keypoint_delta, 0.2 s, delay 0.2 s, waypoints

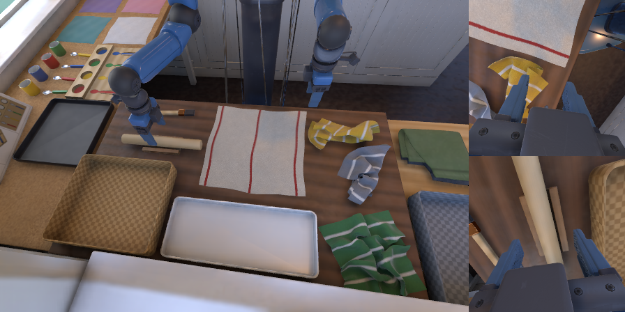R -307 626 453, 0 100 0, -19 0 -98, 76. L 223 585 543, 0 100 0, 6 0 100, 52. Base. Camera 1540, -6 87 49, 100 6 0

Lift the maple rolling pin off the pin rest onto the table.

R496501498494501502504501500 L503503509505500495497500505 B500500500
